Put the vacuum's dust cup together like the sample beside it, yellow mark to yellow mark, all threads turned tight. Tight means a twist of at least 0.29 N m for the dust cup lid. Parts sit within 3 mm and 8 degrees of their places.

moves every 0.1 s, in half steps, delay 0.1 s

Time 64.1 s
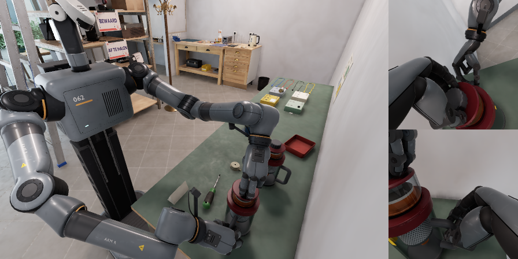C534 R530643320543573553578500437009t516534623i525559625m506561624r486543556e404596321 L543614341499600502509499600048t516488624i526424625m506423625r487458558e497595432

L496500497498402498500t500501500m500495500r500501506
L496500497498400498500t500499500m500501500r500500504
L498500500500400500500r500500503
L500500500500402500500r500500502
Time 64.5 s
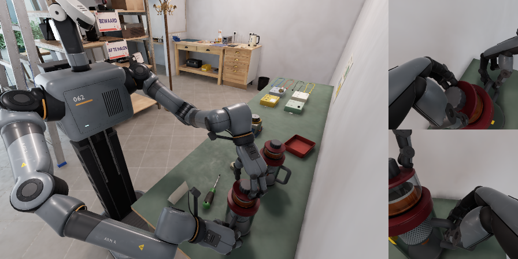C534 R530643320543573553578500437009t517534623i525559625m506560624r486543556e404596321 L542614341499600500439499579057t517490624i527418625m506416624r487460565e492603432

L500500500500400498500
L500498500502400498500
L500498498502400498500
L500498498502400498500
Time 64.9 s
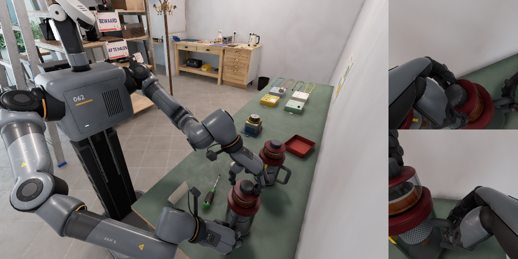C534 R530643320543573553578500437009t517534623i525559625m506560624r486543556e404596321 L543614341499600499401499515056t517490624i527418625m506417624r487460567e487601420

L500500500502400500500
L498498502500406500500
L497498504502442498500
hold
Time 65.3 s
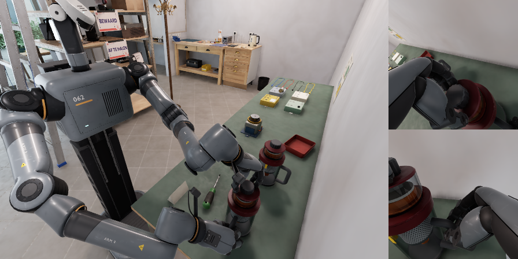C534 R530644320543573553578500437009t517534623i525559625m506560624r486543556e404596321 L542614340500600499414499448056t517490624i527418625m506417624r487460567e480588405

hold
L500500502500500500500
hold
hold
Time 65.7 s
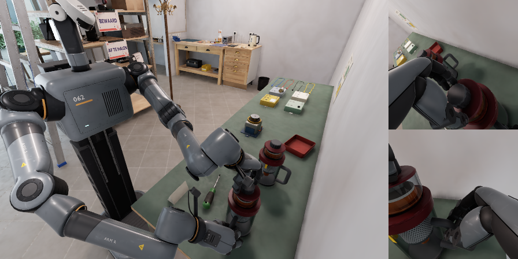C534 R530643320543573553578500437009t517534623i525559625m506560624r486543556e404596321 L542614341500600500416500445056t517490624i527418625m506417624r487460567e480588405

hold
hold
hold
L504498499t500495500i499506500m500505500
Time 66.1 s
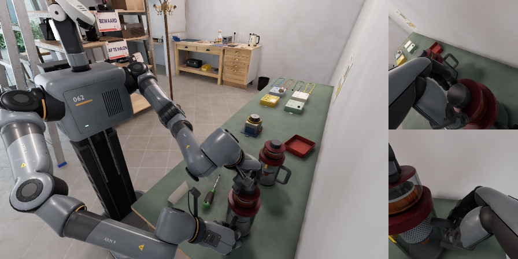C534 R530643320543573553578500437009t517534623i525559625m506560624r486543556e404596321 L542614341500600500416500445056t517490624i527418625m506417624r487460567e480588405

L507498497t500489500i499511500m500511500
L507500497498500502500t500488500i499512500m500512500
L506500499t500489500i500501500m500510500
Lt501497499i500502499m500499499r500500499
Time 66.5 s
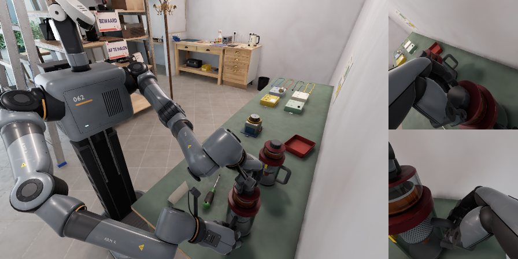C534 R530644320543573553578500437009t517534623i525559625m506560624r486543556e404596321 L543614340499600500416499445039t516481624i526425625m506427624r487460567e480586404

L500500500500506500500t502486497i499507498m500502498r500500497
L500502498500540500500t502481495i499511498m500506497
L500502500500574500500t501483496r500500497
L500502502500592500500t501478494i499516497m500511497r500500497e531566578
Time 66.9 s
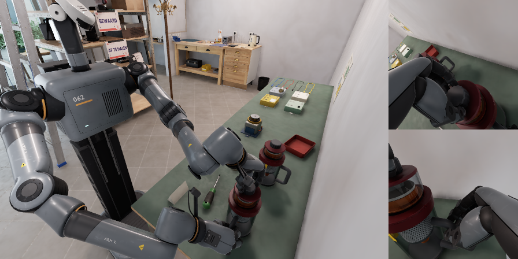C534 R530644320543573553578500437009t517533623i525559625m506560624r486543556e404596321 L544614340499600500407499464036t517478623i526425624m506427623r487460564e483594411

L500502502500598500500t502476494i499518497m500513497r500500497
L498502502500600500500t502473492i498520496m500514496r500500497
L498502500500600500500t503471491m500514496r500500497
L498502498500600502500
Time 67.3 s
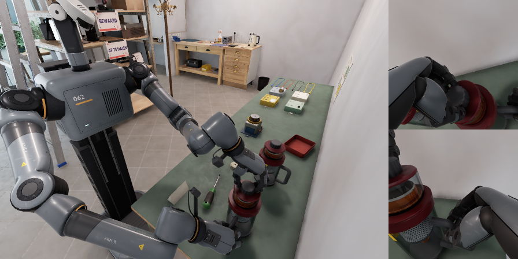C534 R530644320543573553578500437009t517533623i525559625m506560624r486543556e404596321 L544614340500600500407500536035t516479623i526426625m506428624r487460560e489603426

L498504500500600502500r500499498
L498504502500600502500
R500498500 L498504500500600502500
L498504498500600502500r500499498
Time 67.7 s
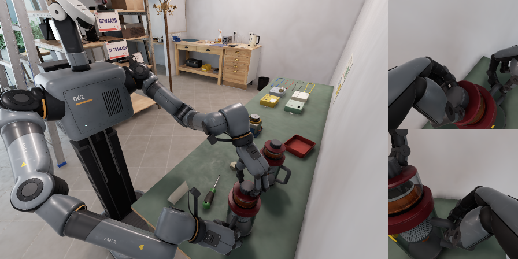C534 R530644320543573553578500437009t517533623i525559625m506560624r486543556e404596321 L544614340500600500458500591035t516479623i526426625m506428624r487459558e495600433

R502498500 L500504500500598500500
L500504502500592500500
L500504502500582502500
L500504500502568502500t505470491r500499500
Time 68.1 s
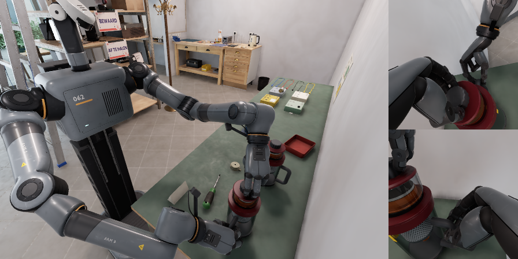C534 R530643320543573553578499437009t517533623i525559625m506560624r486543556e404596321 L544614340500600499527501596035t516479623i526426625m506428624r487458556e498586426

L498504500502538500500
hold
L499504504500502500500
L499504504
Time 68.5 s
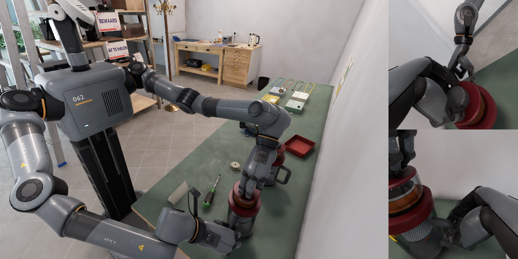C534 R530643320543573553578499437009t517533623i525559625m506560624r486543556e404596321 L544614340500600499550501587035t516479623i526426625m506429624r486457556e498579421

Rt505530487i499484493m500487495 L500504502502500500500
hold
hold
hold
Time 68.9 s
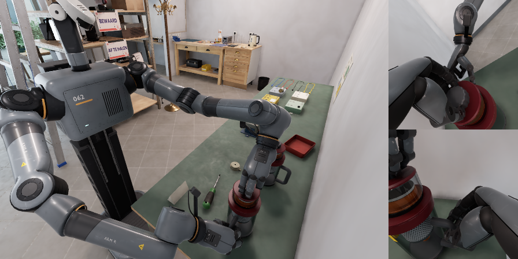C534 R530643320543573553578499437009t517533623i525558624m506560624r486543556e404596321 L544614340500600499550501586035t516479623i526426625m506429624r486457556e498579421

hold
R500500500 L500502502t502484496i499509498m500506498
L498500502500498500500t499500500i500501500m500501500
L498500500500496500500t500501500i500499500m500499500
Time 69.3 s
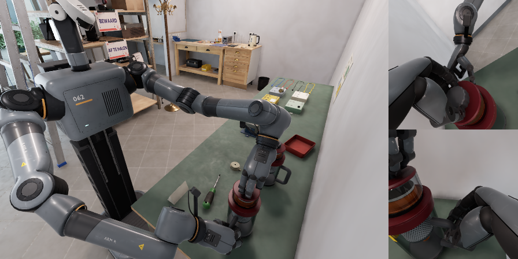C534 R530643320543573553578499437009t517533623i525558624m506560624r486543556e404596321 L544614340499600499550501587036t516480623i526426625m506428624r486457556e498579421

L500498502502490500500t500501500i500498500m500498500
L500498502502464500500t501501500i500498500m500498500
L500500502500434500500t501502500i500498500m500498500
L500500502500416500500t501509500i501493500m500492500r500501504
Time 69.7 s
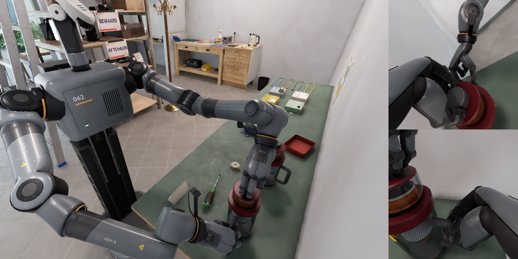C534 R530644320543573553578500437009t517533623i525559624m506560624r486543556e404596321 L544614340500600500532500595041t516482623i526424625m506425624r486457556e498589428

L498498502500406500500m500490500r500501505
L496500499498402502500t500506500m500490500r500501505
L496500499498400502500m500497500r500501505
L498500500500400500500m500501500r500501505
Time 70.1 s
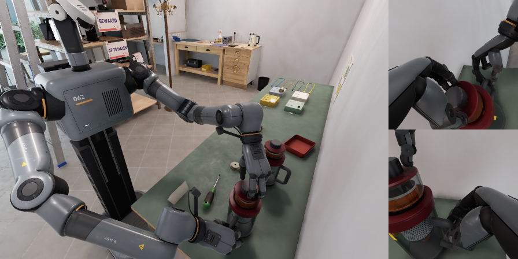C534 R530644320543573553578500437009t517533623i525559624m506560624r486543556e404596321 L544613340499600499461501592058t517490624i527417625m506414624r487458561e494601434

L500500500502402500500m500503500r500501504
L498500500502402500500
L498498500500400500500
L498498498500400498500r500500501
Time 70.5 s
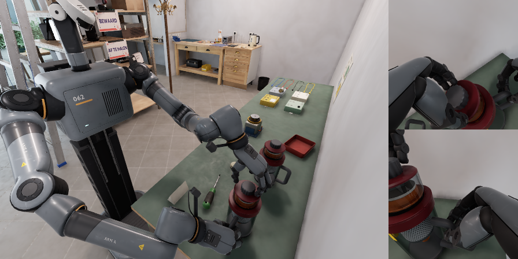C534 R530644320543573553578500437009t517533623i525559624m506560624r486543556e404596321 L544613340499600499409500541057t517490624i527417625m506417624r487459566e489602425

L500498500502400500500
L500498500502400500500
L500498500502400500500
L498498502502426500500
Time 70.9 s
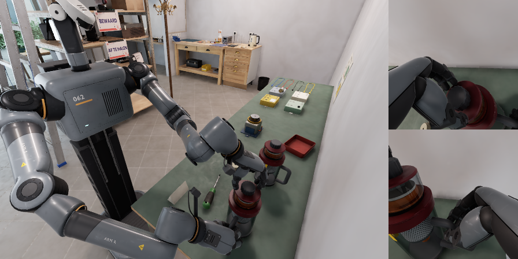C534 R530644320543573553578500437009t517533623i525559624m506560624r486543556e404596321 L544613340500600498406499467057t517490624i527417625m506417624r487459567e482591408

L497498504502466500500
L499500504502492500500
hold
hold
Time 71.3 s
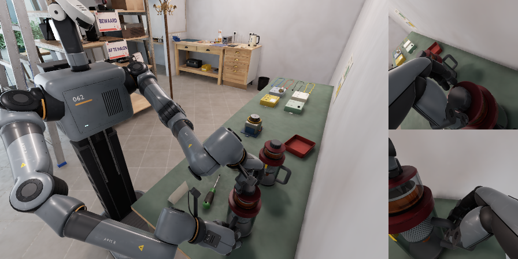C534 R530644320543573553578500437009t517533623i525559624m506560624r486543556e404596321 L544613340500600499416499445057t517490624i527417625m506417624r487459567e480586404

hold
Lt500499500
L500502500t500494500i499506500m500506500
L502504498t500488500i499511500m500512500
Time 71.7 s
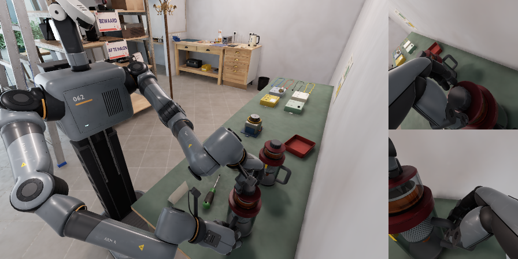C534 R530644320543573553578500437009t517533623i525559624m506560624r486543556e404596321 L544613340500600499416499445056t517490624i527417625m506417624r487459567e480586404

L502504498t500488500i499512500m500512500
L500502498t500490500i499505500m500506500
Rt504530487m500488494 Lt500503500i500501500m500505500
L500502500502508500500t501491498i499507498m500505498r500500499
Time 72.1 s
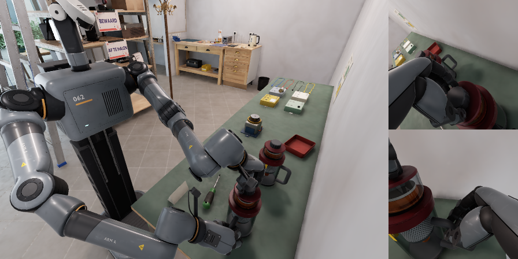C534 R530644320543573553578500437009t517533623i525559624m506560624r486543556e404596321 L544614340500600499416499445038t516481624i526425625m506427625r487459567e480586404

L500502500502542500500t502478495i499514497m500510497r500500497
L500502498500580502500t503467490i499518496m500514495
L500502502500598502500t502472492i499516496m500512496r500500497e536570583
L500504502500602500500t503470491i499518496m500513496r500500497
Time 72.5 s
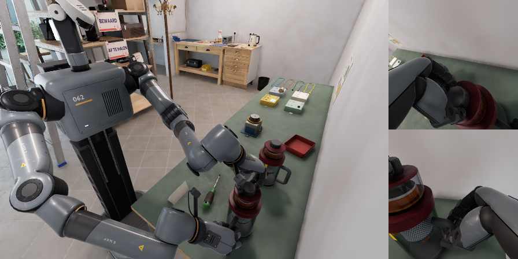C534 R530644320543573553578500437009t517533623i525559624m506560624r486543556e404596321 L544614340499600500401499483035t516479623i526427625m506429624r487459564e485597415

L498504500500602502500m500513495r500500497
L498504498500600502500r500500497e528522565
L497504495500600502500r500500497
R500498500 L496504497500600502500
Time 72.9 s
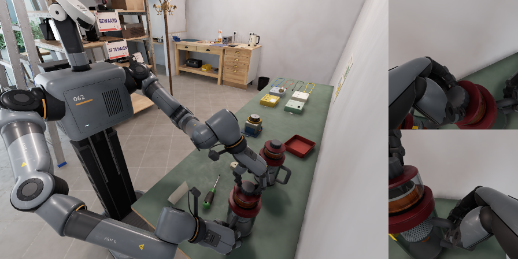C534 R530644320543573553578500437009t517533623i525559624m506560624r486543556e404596321 L545614340500600501417500556035t516479623i526427625m506429624r487459561e492602430

L498506498499600504500r500499497
L500506500499602504500
L500506500500600502500
R502498500 L500506500500598502500r500499499
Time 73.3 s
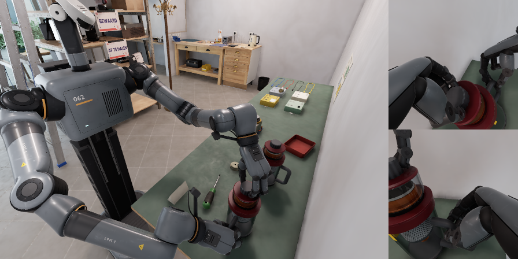C534 R530644320543573553578500437009t516533623i525559624m506560624r486543556e404596321 L544614340500600500479500598035t516480623i526427625m506429624r487458557e497596432

L500504500502586502500
L500504500502576502500
L498504500502564502500
L498504502502536502500
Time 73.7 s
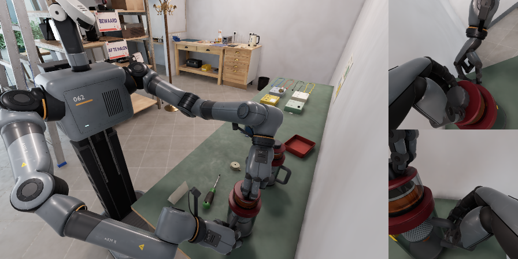C534 R530643320543573553578500437009t516533623i525559624m506560624r486543556e404596321 L545614339500600500541500591035t516480623i526427625m506430624r486458557e498579421

hold
L498504502502502500500
hold
L500504502
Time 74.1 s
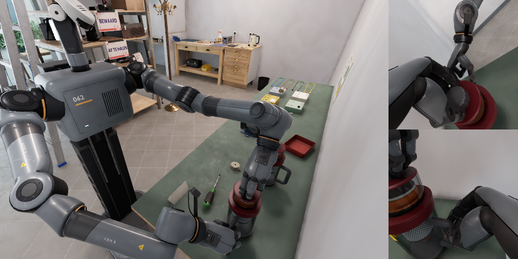C534 R530643320543573553578499437009t516533623i525559624m506560624r486543556e404596321 L544614339500600500551500586035t516480623i526427625m506430624r486458557e498576419

Lt503478494i499512497m500509497
L498502502500498502500t501494499i500504499m500503499
Lt500501500i500499500m500499500
L500500502502496500500t500501500i500498500
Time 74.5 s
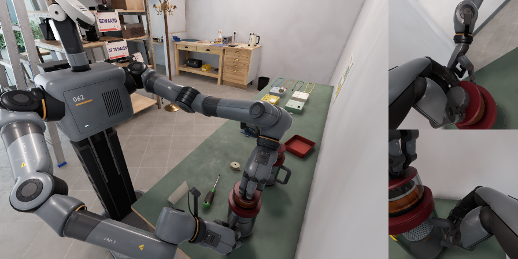C534 R530643320543573553578500437009t516533623i525559624m506560624r486543556e404596321 L544614339499600499550501587038t516481623i526426625m506429624r486458557e498577420

L500498502502488500500t500501500i500498500m500498500
L498498502502464500500t500501500i500498500m500498500
L498500502500440500500t501506500i501494500m500493500r500501502
L500500502498424500500t501509500i501492500m500489500r500501505
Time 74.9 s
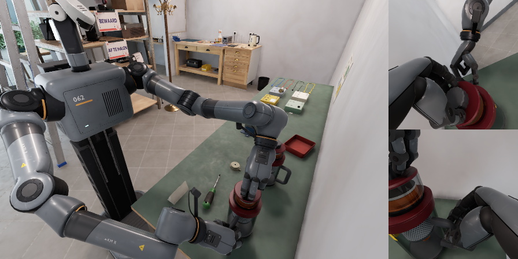C534 R530644320543573553578500437009t517533623i525559624m506560624r486543556e404596321 L544614339500600501526499597044t516484623i526423625m506425624r487458557e499587427

L498498502500412500500t501506500i501494500m500488500r500501505
L496498501500404500500m500495500r500501506
L496500499498400500500r500501505
L496500499498400500500m500502500r500501504
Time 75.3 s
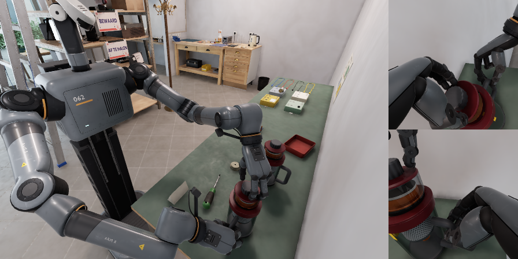C534 R530644320543573553578500437009t517533623i525559624m506560624r486543556e404596321 L545614340499600500456499590057t517490623i527417625m506415624r487459564e496600434

L498498500500402498500
L498498500502402498500r500500501
L498498500502400500500r500500501
L498500500500400500500
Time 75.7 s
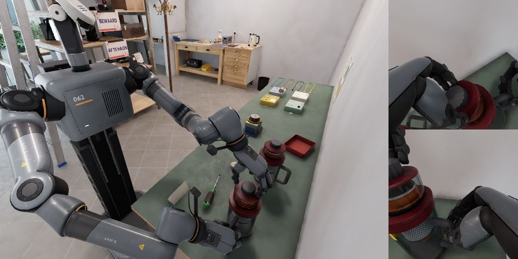C534 R530644320543573553578500437009t517533623i525559624m506560624r486543556e404596321 L544614340499600500407499536057t517490623i527417625m506417624r487460566e490601426

L498498500502400498500
L498498500502400498500
L498498500502402498500
L498498502502420498500
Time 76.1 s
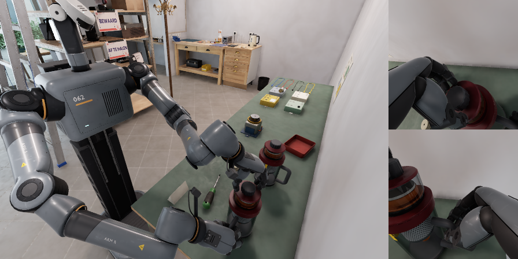C534 R530644320543573553578500437009t517533623i525559624m506560624r486543556e404596321 L544614340500600499407499462057t517490623i527417625m506417624r487460567e483591409

L498496502502458498500
L499498504500488500500
hold
L500500502
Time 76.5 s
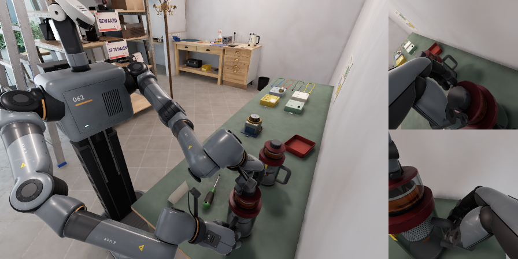C534 R530644320543573553578500437009t517533623i525559624m506560624r486543556e404596321 L544614340500600500416500445057t517490623i527417625m506417624r487460567e481586404

hold
hold
L500500498t500495500i500504500m500504500
L502502498t500490500i499510500m500510500
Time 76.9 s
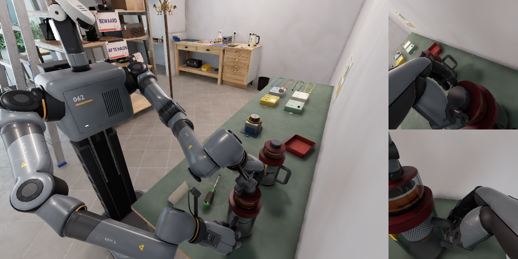C534 R530644320543573553578500437009t517533623i525559624m506560624r486543556e404596321 L544614340500600500416500446055t517489623i527418625m506417624r487460567e481586404

L502502500t500488500i499512500m500512500
L502502500t500489500i499511500m500511500
Lt501494499i500502499m500501499r500500499
L500502500500506500500t502482496i500507498m500504498r500500497
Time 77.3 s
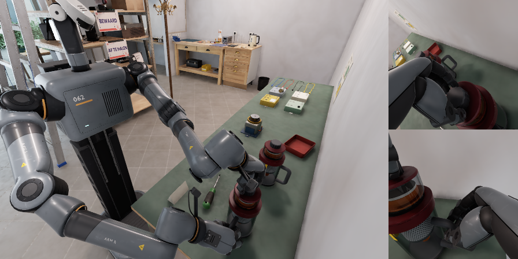C534 R530644320543573553578500437009t517533623i525559624m506560624r486543556e404596321 L544614340500600500416500446038t516482624i526427625m506428624r487460567e480585404

L498502500500538502500t502478495i499509498m500506498
L500502500500574502500t502479495i499511498m500508498r500500497
L502502502500592500500i499512498r500500497e537566581
L502504502500598500500t502478494i499514497m500510497r500500497
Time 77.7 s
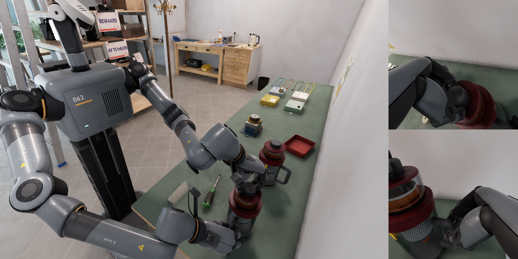C534 R530643320543573553578500437009t517533623i525559624m506560624r486543556e404596321 L544614339500600500401500489036t517478623i526425625m506427624r487460563e486596415

Rt504530487m500489496 L500504500500600502500t502474493i499516497m500511497r500500497
L500504498500602502500t503473492i499516496m500512496r500500497
L500504498500602502500t503470491i498519496m500515496
L500506500500600502500r500499498
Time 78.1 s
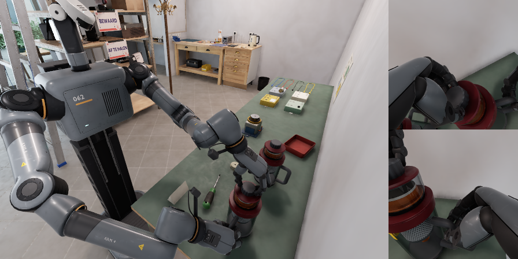C534 R530644320543573553578500437009t517533623i525559624m506560624r486543556e404596321 L545614340500600500421500561035t516478623i526426624m506428624r487460559e492602429

L500506498500600502500
L500506498500600502500t505469490r500499498
R500498498 L501506496500600502500
L501504496500600502500
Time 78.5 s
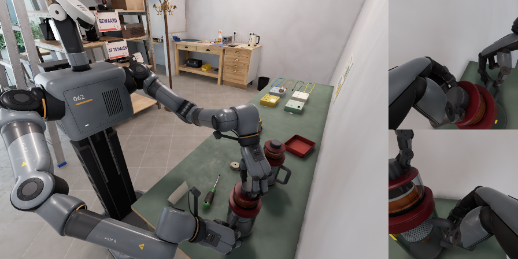C534 R530644320543573553578500437009t517533623i525559624m506560624r486543556e404596321 L545614340501600500484500599035t516479623i526427624m506429624r487459557e497596432

L499504496500588502500t505468490r500498499
L498504498500574502500
L500504498502566502500
R500498502 L500502500502544502500
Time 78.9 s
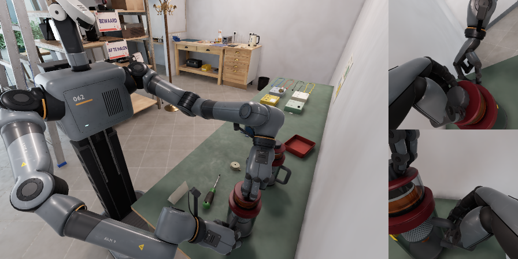C534 R530644320543573553578500437009t517533623i525559624m506560624r486543556e404596321 L545615339500600500543500590035t517479623i526427625m506429624r486457556e498580421

L500502502500518500500
L500502502
hold
Lt503471491i499516496m500511496
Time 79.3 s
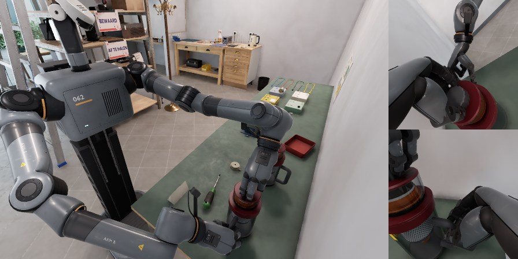C534 R530643320543573553578500437009t517533623i525559624m506560624r486543556e404596321 L545615339500600499551501586035t517479623i526427625m506429624r486457556e498576419

Lt501486498i499507499m500505499
L498500500502498500500t500501500i500499500m500500501
L500498502502496500500t500501500m500499500
L500498502500496500500t500501500i500498500m500498500
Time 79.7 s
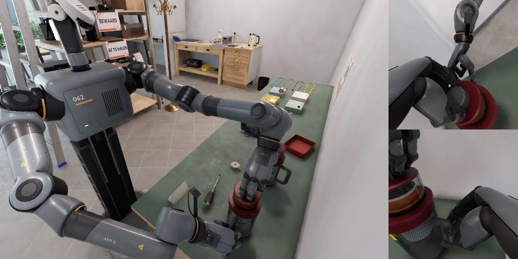C534 R530644320543573553578500437009t516533623i525559624m506560624r486543556e404596321 L545614339500600500550500587039t517482624i526425625m506428625r486457556e498576419

L500498502500476500500t500501500i500498500m500498500
L498498500500450500500t500503500i500496500m500496500
L498500502500436500500t500509499i501491500m500491500r500502504
L497500504500422500500t501515499i501487500m500486500r500503506
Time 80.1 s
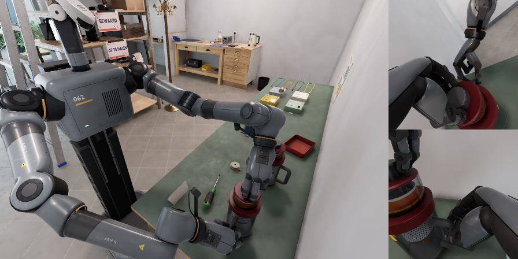C534 R530643320543573553578500437009t516533623i525559624m506560624r486543556e404596321 L545614339500600500520500598047t517485624i526421625m506423624r486457557e499588428

L496500501500408500500t500517500i502484500m500483500r500502507
L496500499498402500500t500517500i502483500m500482500r500501506
R500500500 L498498500498402500500t500515499i501486500m500481500r500500505
R498500498 L496498497500402500500t500512498m500486500
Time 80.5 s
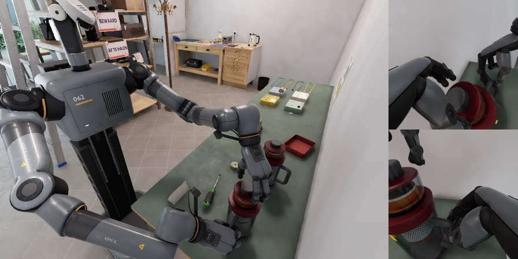C534 R530644320543573553578500437009t516533623i525559624m506560624r486543556e404596321 L545614340500600500450500587089t517506623i528400625m506401625r487460565e495600434

R500498500 L496498499500400500500i501494499
L498500500500400498500t500503499
L500500500500400498500
L498498500502400500500
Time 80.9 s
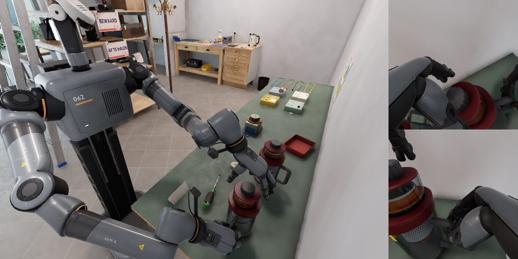C534 R530644320543573553578500437009t516533623i525559624m506560624r486543556e404596321 L545614339500600499404500529096t517513622i529396624m506393625r487459567e490601425

L498498500502400500500
L498498500502400498500
L498498502502402498500e468420416
L497498504502434500500
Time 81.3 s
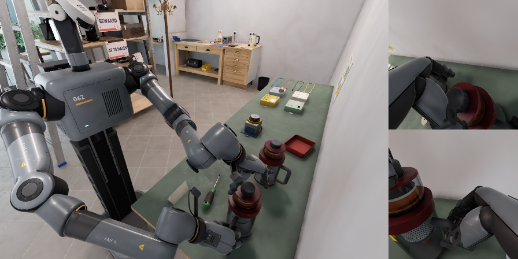C534 R530644320543573553578500437009t516533623i525559624m506560624r486543556e404596321 L544615339500600499410500456096t517513622i529396624m506393625r487459567e483588407

L499496504502474500500
hold
hold
hold
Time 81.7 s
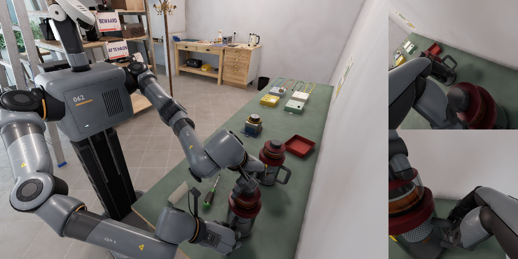C534 R530643320543573553578500437009t516533623i525559624m506560624r486543556e404596321 L544614340500600500416500445096t517513622i529396624m506393625r487459567e481584404

hold
hold
hold
hold
